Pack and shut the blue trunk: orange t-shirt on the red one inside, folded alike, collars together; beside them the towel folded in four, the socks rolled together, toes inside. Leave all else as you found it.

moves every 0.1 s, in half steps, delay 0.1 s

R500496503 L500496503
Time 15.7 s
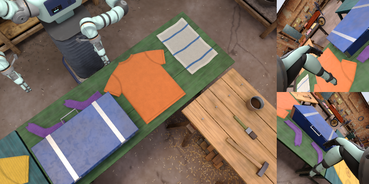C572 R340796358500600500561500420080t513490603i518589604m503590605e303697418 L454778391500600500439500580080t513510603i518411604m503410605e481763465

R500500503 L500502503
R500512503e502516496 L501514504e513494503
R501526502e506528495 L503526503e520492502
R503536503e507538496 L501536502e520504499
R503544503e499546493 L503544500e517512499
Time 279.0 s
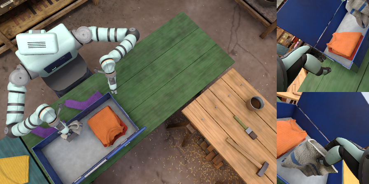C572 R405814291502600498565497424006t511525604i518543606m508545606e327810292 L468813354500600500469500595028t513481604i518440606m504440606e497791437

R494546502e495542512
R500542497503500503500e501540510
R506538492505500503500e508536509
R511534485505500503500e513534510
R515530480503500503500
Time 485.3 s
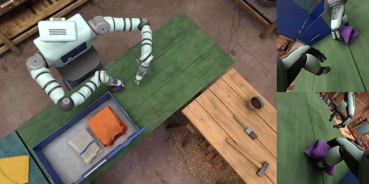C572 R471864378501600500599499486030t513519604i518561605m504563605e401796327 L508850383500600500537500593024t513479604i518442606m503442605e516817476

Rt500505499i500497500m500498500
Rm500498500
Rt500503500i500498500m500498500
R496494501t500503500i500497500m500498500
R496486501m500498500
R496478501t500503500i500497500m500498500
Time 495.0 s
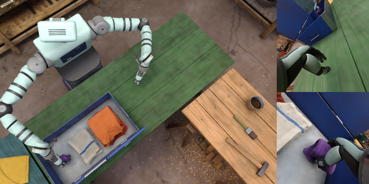C572 R385855250500600500562500422022t513523604i518557605m504558605e321786317 L508850383500600500537500593024t513479604i518442606m503442605e516817476

R510512497
R510512494
R510510494
R512508495
R510506494
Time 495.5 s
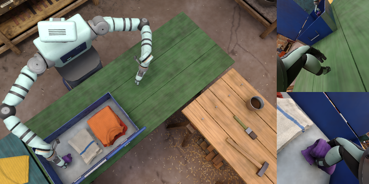C572 R388859248500600500562500422022t513523604i518557605m504558605e324789315 L508850383500600500537500593024t513479604i518442606m503442605e516817476

R509504495
R509502495
R509502495
R509502495
hold
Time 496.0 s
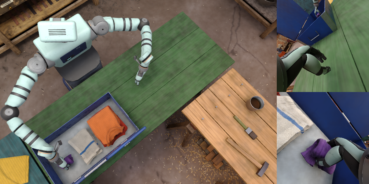C572 R391862246500600500562500421022t513523604i518557605m504558605e328791314 L508850383500600500537500593024t513479604i518442606m503442605e516817476

hold
hold
Rt500498501i500503501m500503501
Rt500486503i500514503m500514502
Rt500474501i500526501m500525501
Rt500472499i500526498m500523500
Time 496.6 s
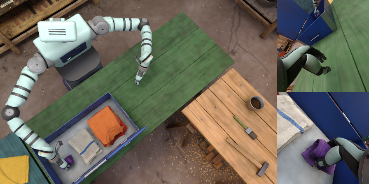C572 R391862246500600500562500422037t513515606i518565608m504565606e328792314 L508850383500600500537500593024t513479604i518442606m503442605e516817476

Rm500518499
Rm500509499
hold
hold
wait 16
R500492503
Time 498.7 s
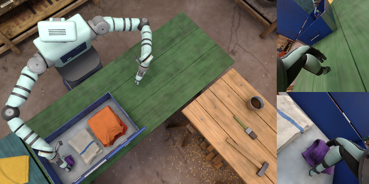C572 R391862246500600500562500422080t513491604i518583606m504587606e328792314 L508850383500600500537500593024t513479604i518442606m503442605e516817476

R500484503
R500476503
R498472501
R498468501
R500466503e503484500
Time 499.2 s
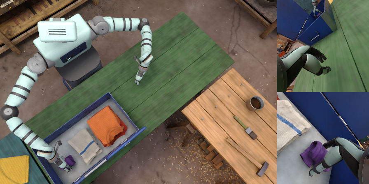C572 R391857246500600500562500422080t513491604i518583606m504587606e328790314 L508850383500600500537500593024t513479604i518442606m503442605e516817476

R500466503
R500464503
R498464504
R498464504
R497466505
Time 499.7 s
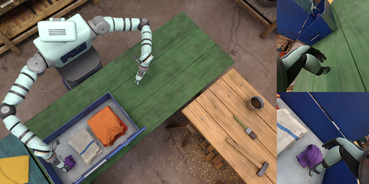C572 R391848246500600500562500422080t513491604i518583606m504587606e326786315 L508850383500600500537500593024t513479604i518442606m503442605e516817476

R495466507
R494468508
R493472511
R495472509
R494474508
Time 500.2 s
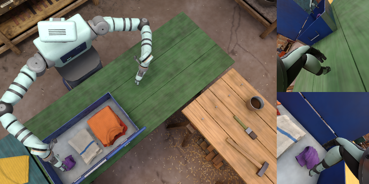C572 R390840248500600500562500421080t513491604i518583606m504587606e324782317 L508850383500600500537500593024t513479604i518442606m503442605e516817476

R495482507
hold
R500496503
hold
hold
R498478507499500498500t500508500i500499499m500496499
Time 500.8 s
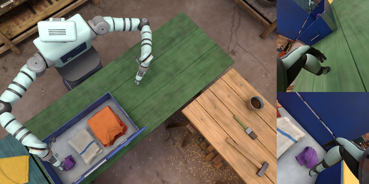C572 R390838249500600500562500422080t513491604i518583606m504587606e322781317 L508850383500600500537500593024t513479604i518442606m503442605e516817476

R498458510495500497500t500513500i500493499m500490499
R499448511493500495500t500513500i500493499m500489499
R500446513495500497500t500512500m500488500
R502444514496500495500t500510500i500493499m500487500
R503440513495500494500t500505501i500490500
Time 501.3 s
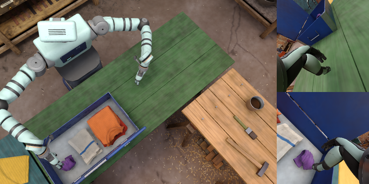C572 R390826251503600496562495422055t513507604i518575605m504574605e319778320 L508850383500600500537500593024t513479604i518442606m503442605e516817476

R505440512493500495500t500504500i500495500m500495500
R507436512492500494500t500503500i500495500m500497500
R509434514492500494500i500499500m500499500
R513434515491500492500t500506500i500496500m500498500
R517432514491500492500t500501500i500499500m500500501e501484504
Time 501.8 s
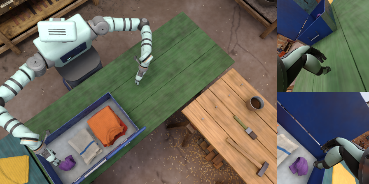C572 R392810254509599489561486422041t513513605i518567605m504566605e316774323 L508850383500600500537500593024t513479604i518442606m503442605e516817476

R522430513488500492500t500504499i500496499m500498500e507480502
R527432514487500490500t500498500i500500499m499500500
R530432514488500489500i500501500m499500500
R536430514488500492500m500501500
R540428513487502490500
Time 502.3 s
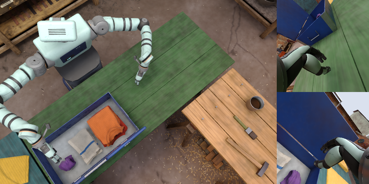C572 R400791257517596478559472424039t513514604i518565605m503565605e316770324 L508850383500600500537500593024t513479604i518442606m503442605e516817476

R543428514488502489500
R544428512487500490500
R544430512487500490500
R546430511485500489500
R545432510485500489500
